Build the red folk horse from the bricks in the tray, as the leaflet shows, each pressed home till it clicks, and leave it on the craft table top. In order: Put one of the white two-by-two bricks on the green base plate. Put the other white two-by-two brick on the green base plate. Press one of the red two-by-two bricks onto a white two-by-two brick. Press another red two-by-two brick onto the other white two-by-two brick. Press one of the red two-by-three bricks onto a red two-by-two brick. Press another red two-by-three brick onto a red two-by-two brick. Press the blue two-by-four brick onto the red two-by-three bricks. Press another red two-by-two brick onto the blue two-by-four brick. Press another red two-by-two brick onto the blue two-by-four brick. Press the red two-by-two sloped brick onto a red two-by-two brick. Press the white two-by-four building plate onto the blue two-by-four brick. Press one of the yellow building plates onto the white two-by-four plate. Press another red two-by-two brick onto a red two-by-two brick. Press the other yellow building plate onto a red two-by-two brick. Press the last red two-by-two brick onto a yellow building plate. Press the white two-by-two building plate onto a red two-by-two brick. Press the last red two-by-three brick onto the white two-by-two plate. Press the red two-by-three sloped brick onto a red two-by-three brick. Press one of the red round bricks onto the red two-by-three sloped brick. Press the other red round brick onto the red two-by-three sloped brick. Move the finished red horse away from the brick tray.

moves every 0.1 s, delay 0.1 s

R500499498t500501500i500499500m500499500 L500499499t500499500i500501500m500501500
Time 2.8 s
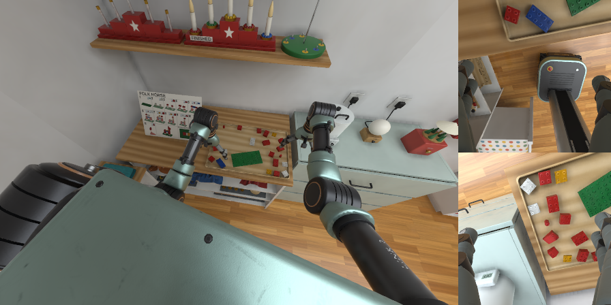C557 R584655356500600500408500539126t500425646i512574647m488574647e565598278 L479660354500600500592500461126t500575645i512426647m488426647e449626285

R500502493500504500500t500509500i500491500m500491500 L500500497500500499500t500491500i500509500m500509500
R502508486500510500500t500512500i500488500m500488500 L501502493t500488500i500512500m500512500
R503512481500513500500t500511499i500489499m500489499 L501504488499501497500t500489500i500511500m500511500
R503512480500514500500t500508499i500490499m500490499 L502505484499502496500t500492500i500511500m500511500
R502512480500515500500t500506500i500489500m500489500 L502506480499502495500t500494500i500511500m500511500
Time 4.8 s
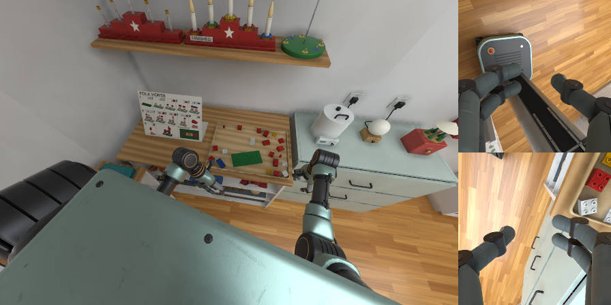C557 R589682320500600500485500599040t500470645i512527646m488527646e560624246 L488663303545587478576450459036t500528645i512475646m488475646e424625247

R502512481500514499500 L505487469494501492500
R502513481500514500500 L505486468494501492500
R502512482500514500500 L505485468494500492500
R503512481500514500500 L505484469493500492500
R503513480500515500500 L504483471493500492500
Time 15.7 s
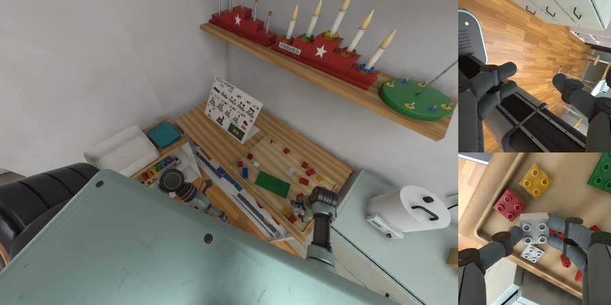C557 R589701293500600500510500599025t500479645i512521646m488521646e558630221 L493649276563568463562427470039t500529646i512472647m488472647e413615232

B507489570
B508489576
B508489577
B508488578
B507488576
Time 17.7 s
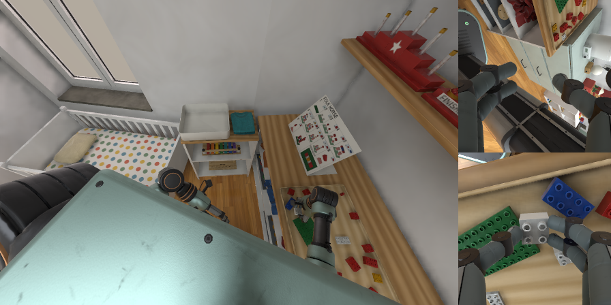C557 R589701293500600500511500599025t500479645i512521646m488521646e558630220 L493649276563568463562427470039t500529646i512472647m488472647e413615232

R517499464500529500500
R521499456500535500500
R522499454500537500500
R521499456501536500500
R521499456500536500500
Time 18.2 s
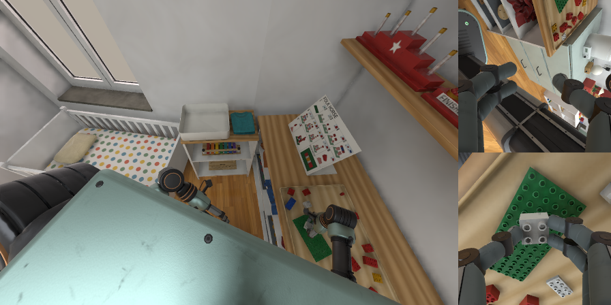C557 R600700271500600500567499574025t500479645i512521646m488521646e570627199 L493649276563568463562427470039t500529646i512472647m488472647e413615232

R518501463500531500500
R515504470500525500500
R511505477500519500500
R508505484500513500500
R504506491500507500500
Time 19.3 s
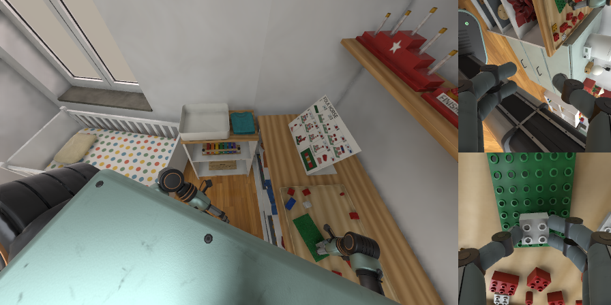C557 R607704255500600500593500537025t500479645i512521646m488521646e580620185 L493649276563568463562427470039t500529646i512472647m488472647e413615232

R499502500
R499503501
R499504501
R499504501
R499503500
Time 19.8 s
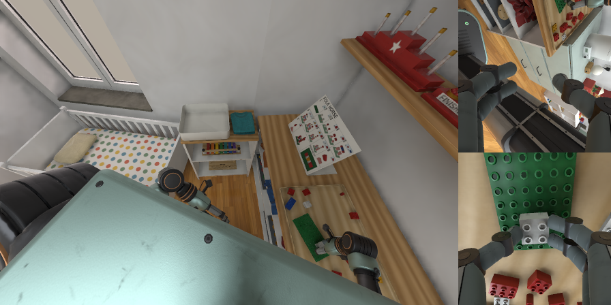C557 R607706255501600500593499536025t500479645i512521646m488521646e578621186 L493649276563568463562427470039t500529646i512472647m488472647e413615232

R500503500
R500503499500500499500
hold
hold
hold
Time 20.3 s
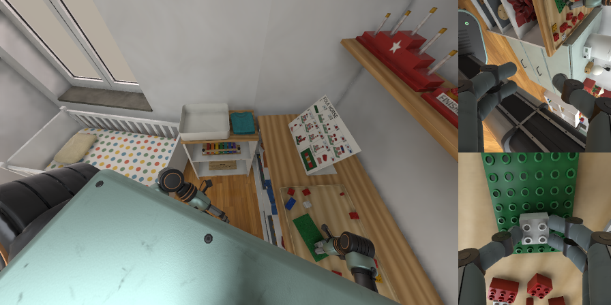C557 R607707255502600500593498536025t500479645i512521646m488521646e578622186 L493649276563568463562427470039t500529646i512472647m488472647e413615232

R500503500
R500505500
R500506499
R500508499
R500508500t500523491
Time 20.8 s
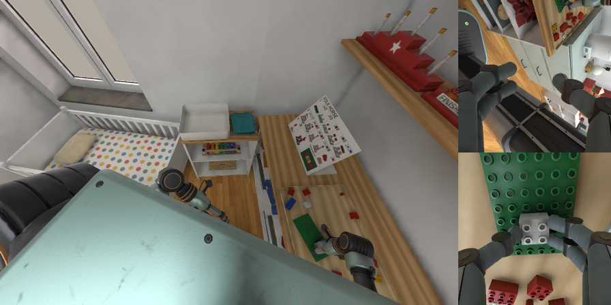C557 R608709256502600501593498536025t500479644i512521646m488521646e578622187 L493649276563568463561427470039t500529646i512472647m488472647e413615232

R500509499
R500509499t500525489i500481493m500481493
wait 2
R500505499t500513495i500490497m500490497
R500501499t500499500i500499500m500499500
R500501499t500498500i500501500m500501500
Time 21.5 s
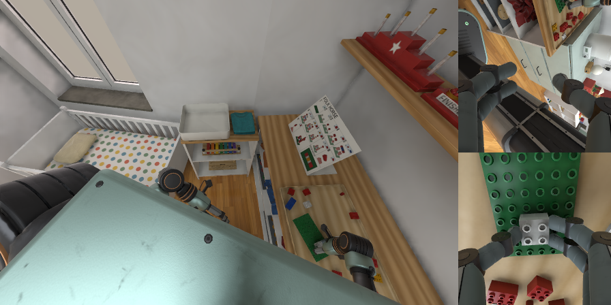C557 R608708256502600501593498536026t500478644i512522646m488522646e578622187 L493649276563568463561427470039t500529646i512472647m488472647e414615232

Rt500498500i500502500m500502500
Rt500497500i500503500m500503500
R499498501t500492500i500508500m500508500
R499491508t500486501i500514501m500514501
R500486517500501500500t500488501
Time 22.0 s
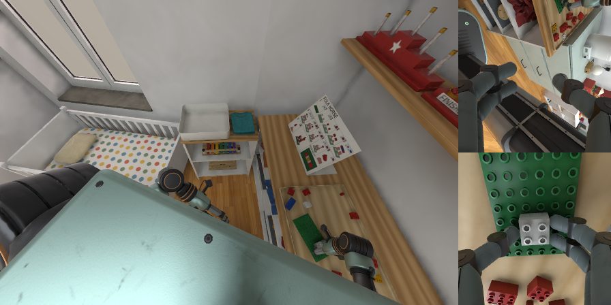C557 R607708256502600500593498536040t500471645i512528646m488528646e577622188 L493649276563568463562427470039t500529646i512472647m488472647e413615232

R500486527
R499490534500502501500i500504500m500504500
R499494543500502501500
R499497553500502500500t500499500
R499499555500503500500
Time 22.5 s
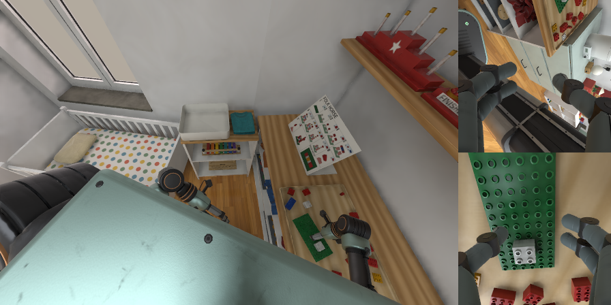C557 R607703275501600500594499533060t500461645i512538647m488538647e574628207 L493649276563568463562427470039t500529646i512472647m488472647e413615232

R499499553
R499498547500502500500
R499498538500502500500
R499499528
R499499519500501500500
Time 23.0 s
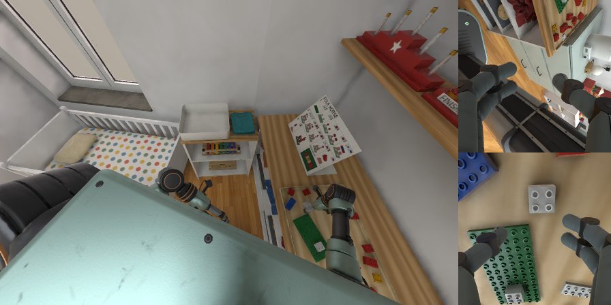C557 R607703299500600500596500529061t500461645i512538647m488538647e573627231 L493649276563568463562427470039t500529646i512472647m488472647e413615231

R500498509
R500498503
hold
hold
R500508499t500504500i500496500m500496500
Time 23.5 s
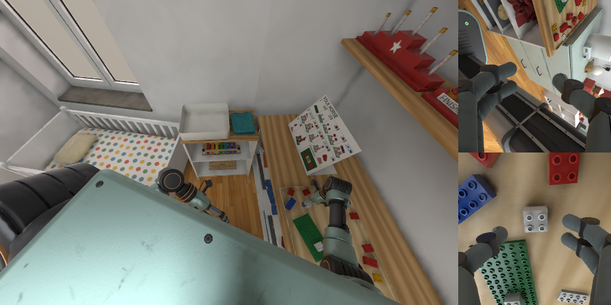C557 R607703304500600499596500529061t500461645i512538647m488538647e573626234 L493649276563568463562427470039t500529646i512472647m488472647e413615232

R500515500t500512500i500488500m500488500
R500516500501500500500t500512500i500488500m500488500
R500512500t500512500i500488500m500488500
R500507498t500511500i500488500m500488500
Rt500507499i500495499m500495499
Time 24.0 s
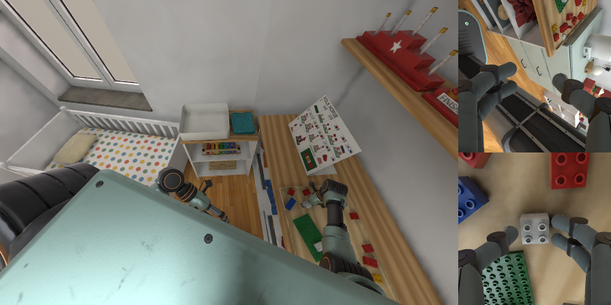C557 R607710304500600500596500529030t500476646i512523647m488523647e574626236 L493649276563568463562427470039t500529646i512472647m488472647e413615231

Rt500501500i500499500m500499500
Rt500510496i500492497m500492497
Rt500519492i500484495m500484495
Rt500526488i500479492m500479492
hold
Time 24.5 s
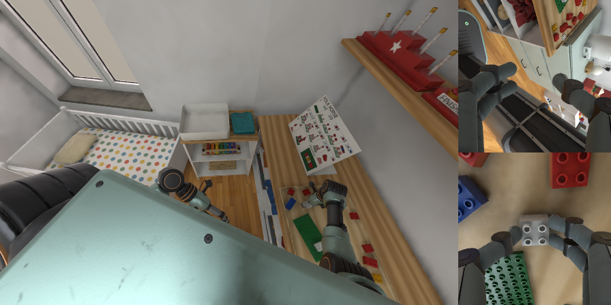C557 R607710304500600500596500529026t500479645i512521646m488521646e574626236 L493649276563568463562427470039t500529646i512472647m488472647e413615232

hold
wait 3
R497489491
R494480482500499500500
R490480471500497500500
R488485462500497500500
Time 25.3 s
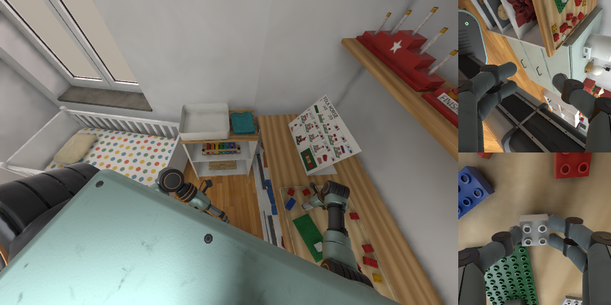C557 R605704299500600500595500530025t500479644i512521646m488521646e571628226 L493649276563568463562427470039t500529646i512472647m488472647e413615231

R487494459500497500500
R488501462500496501500
R490505469
R493505478499498500500
R496505489
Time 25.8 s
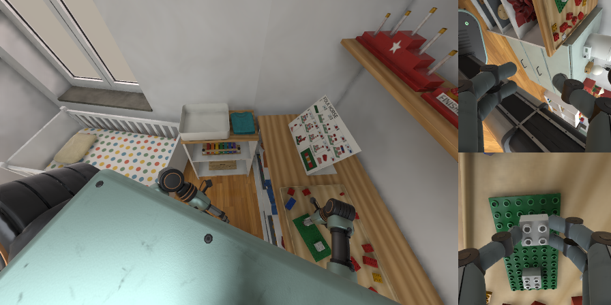C557 R599703280500600500594500535025t500479644i512521646m488521646e568629208 L493649276563568463562427470039t500529646i512472647m488472647e413615232

R499505496
R499504499
hold
R500499500
hold
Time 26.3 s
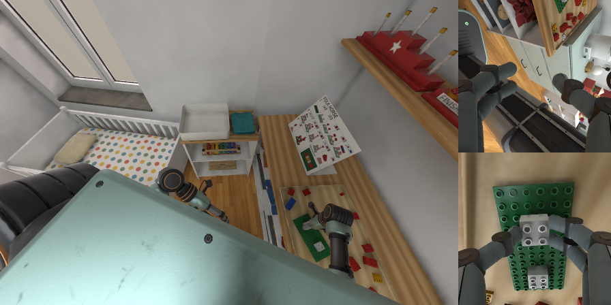C557 R598705278500600500593500536025t500479644i512521646m488521646e567629207 L493649276563568463562427470039t500529646i512472647m488472647e413615232

hold
R500502500501500499500
R500504500
R499504499501500499500
R499502499
R500502499
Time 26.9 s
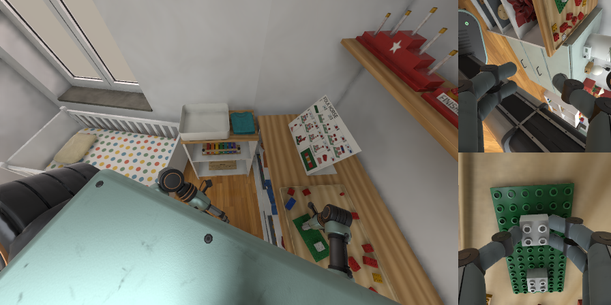C557 R598707278501600501593498536025t500479644i512521646m488521646e566629207 L493649276563568463562427470039t500529646i512472647m488472647e413615232

R500503499
hold
hold
R500503499
R500505499
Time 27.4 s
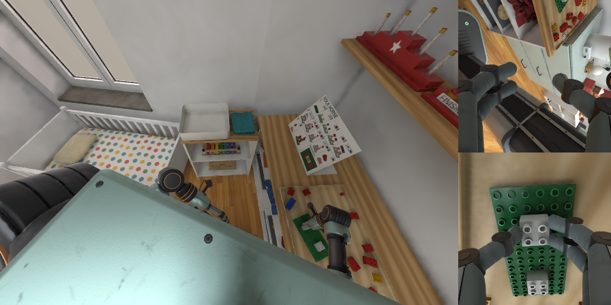C557 R599708278501600501593498536025t500479644i512521646m488521646e567629207 L493649276563568463562427470039t500529646i512472647m488472647e413615232

R500506499
R500507499
R500507499
R500509499
hold
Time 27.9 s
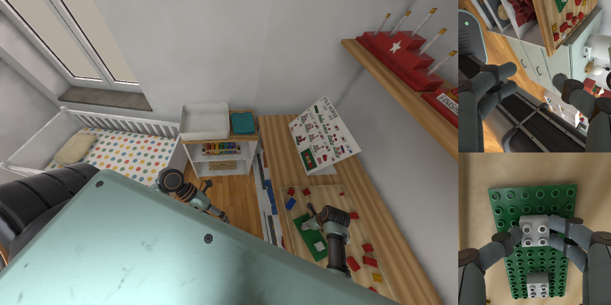C557 R599709279502600502593498536025t500479644i512521646m488521646e567629208 L493649276563568463561427470039t500529646i512472647m488472647e414615232

R500509499
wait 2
R500504499t500513495i500490497m500490497
R500501499t500501500i500499500m500499500
R500501499t500498500i500501500m500501500
Rt500498500i500502500m500502500
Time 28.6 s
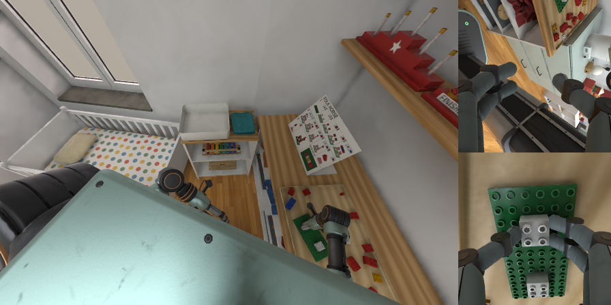C557 R599709278501600501593498536029t500477644i512523646m488523646e566629207 L493649276563568463562427470039t500529646i512472647m488472647e413615232

Ri500502500m500502500
R501497499500499500500t500499500
R508482497500495500500
R518468493500490500500
R528470489500483500500i500501500
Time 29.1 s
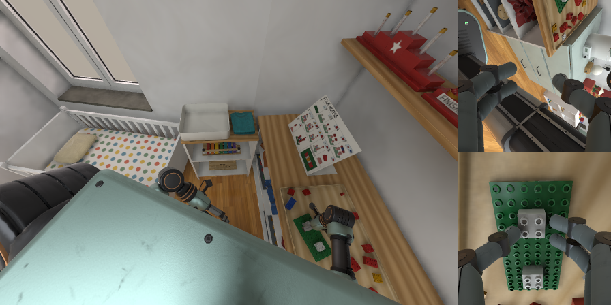C557 R603702277501600501590498543032t500475644i512524646m488524646e571628204 L493649276563568463562427470039t500529646i512472647m488472647e413615232

R538478485500478501500t500498500m500501500
R549488481499472501500t500498501i500502501m500502501
R557496480500467500500t500498501
R559501479500465500500
R559501477499464500500
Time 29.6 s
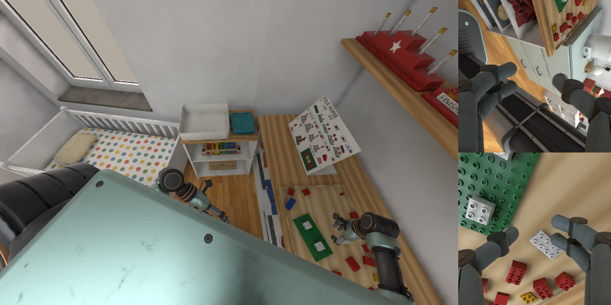C557 R629696267500600501554499584036t500473645i512527647m488526647e594619198 L493649276563568463562427470039t500529646i512472647m488472647e413615232

R560501477499464500500t500499500
R559502478500464500500
R551505481500469500500
R543508484500474499500
R531509488500480499500
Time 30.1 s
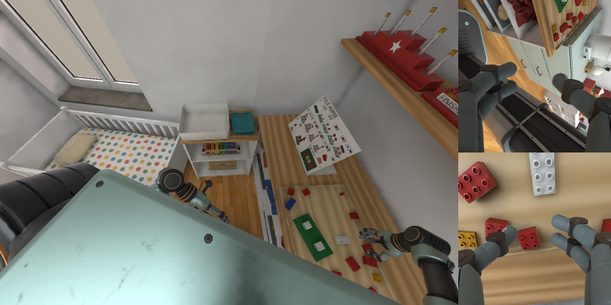C557 R658699256499600500498500600037t500472645i512527647m488526647e608611203 L493649276563568463562427470039t500529646i512472647m488472647e412615232

R521508491500485499500
R510507495
R502506498
R499503500
hold
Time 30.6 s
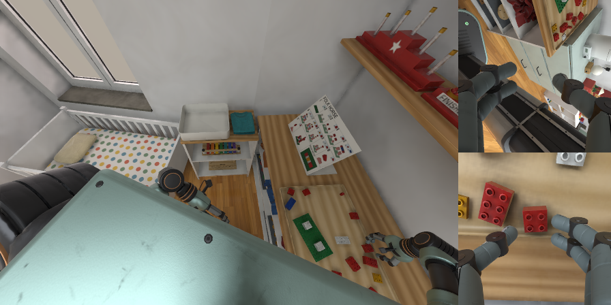C557 R665703254500600500485500599037t500472645i512527647m488526647e609610208 L493649276563568463562427470039t500529646i512472647m488472647e413615232

R498499500500499500500
hold
hold
hold
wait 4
R499504501
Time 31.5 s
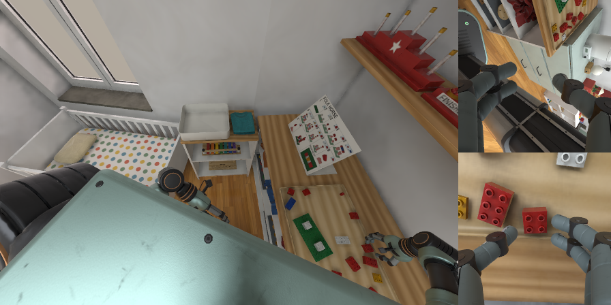C557 R664703254499600500484500599037t500472645i512527647m488526647e609610208 L493649276563568463562427470039t500529646i512472647m488472647e413615232

R499509501
R499512501
R499514500
R499513500
R499509499
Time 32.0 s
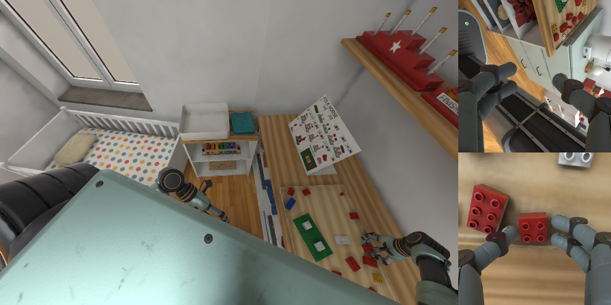C557 R664710254499600500484500599037t500472645i512527647m488526647e608612215 L493649276563568463562427470039t500529646i512472647m488472647e413615232

R500504500
hold
hold
R499499499
Rt500504500i500495500m500495500
Ri500494500
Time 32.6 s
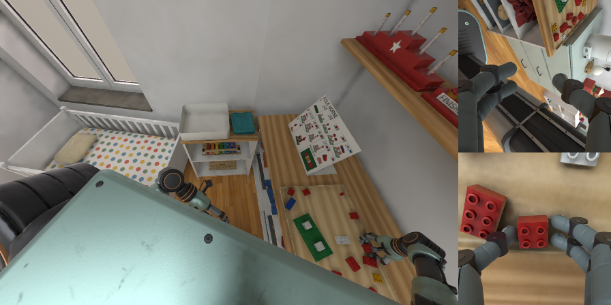C557 R664711254499600500484500599037t500472645i512526647m488526647e608612216 L493649276563568463562427470039t500529646i512472647m488472647e413615232

Rt500504501i500494500m500494500
Rt500504501i500494500m500495500
Rt500505499i500496499m500496499
Rt500514494i500489496m500490496
Rt500521491i500484494m500485494
Rt500517493i500487495m500487495
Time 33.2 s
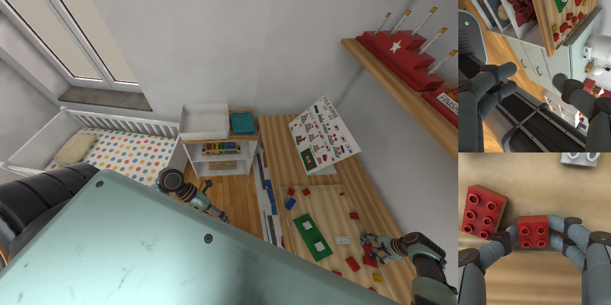C557 R664711254499600500484500599027t500477645i512521647m488521646e608612216 L493649276563568463562427470039t500529646i512472647m488472647e413615232

Rt500520492i500484494m500484495
Rt500521491i500483493m500483494
Rt500522490i500482493
R498497500
R494488500500496499500m500482493
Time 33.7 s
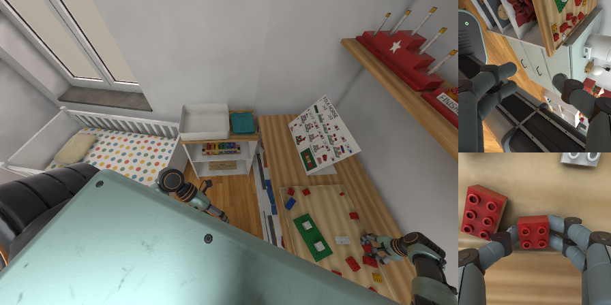C557 R664711254499600500484500599026t500478645i512520646m488521646e608612216 L493649276563568463562427470039t500529646i512472647m488472647e413615232

R489480499500490499500t500523490i500481493
R481480499500484500500
R475483499500479500500m500481493
R469489500500474500500
R464493501500469501500
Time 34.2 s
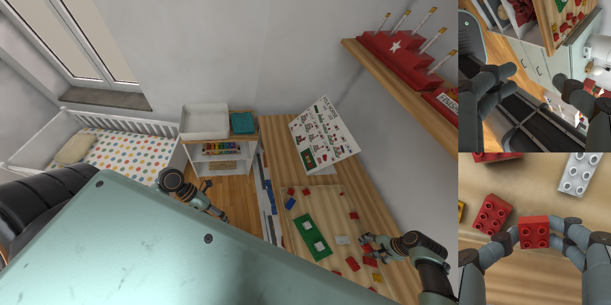C557 R655703254501600500457500591025t500478645i512520646m488521646e605612200 L493649276563568463562427470039t500529646i512472647m488472647e413615232

R462496501500467501500
R462496501500467500500
R463496500500468500500
R462495501500467501500
R462495501500466501500
